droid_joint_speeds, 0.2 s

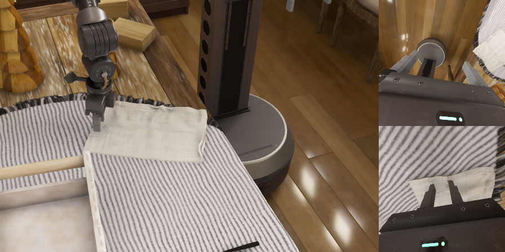R joints 101 82 -115 85 -78 -2 32, 362 -674 36, -4 -7 -100, -87 49 0, 33. L joints 141 -15 -113 80 -60 55 -171, 448 -90 351, 0 0 -100, 0 -100 0, 110. Torso joints 655. Camera 1446 -900 1037, -66 31 -68, 40 92 3

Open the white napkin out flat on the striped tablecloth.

[-0.21, -0.04, -0.04, -0.05, 0.25, 0.01, 0.01, 0.70, 0.00, 0.00, 0.00, 0.00, 0.00, 0.00, 0.00, 0.00, 0.001]
